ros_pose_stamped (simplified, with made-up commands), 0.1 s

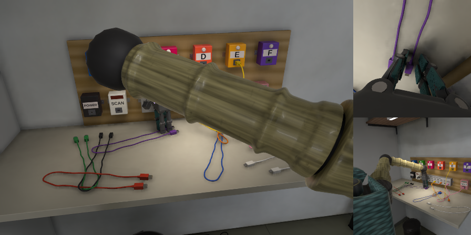R 505 -901 20, -6 -3 -100, 49 -87 0, 28. Base. Camera 386 39 527, 6 -89 -44, -100 -6 -3
pose: {position: {x: 0.5049, y: -0.9012, z: 0.0199}, orientation: {x: 0.967, y: 0.251, z: -0.031, w: 0.008}}
gripper: {position: 0.0276}
base: {forward: 0.0000, left: 0.0000, turn_left: 0.000}

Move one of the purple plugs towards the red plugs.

pose: {position: {x: 0.5050, y: -0.9017, z: 0.0161}, orientation: {x: 0.968, y: 0.249, z: -0.036, w: 0.007}}
gripper: {position: 0.0177}
base: {forward: 0.0001, left: 0.0000, turn_left: 0.000}
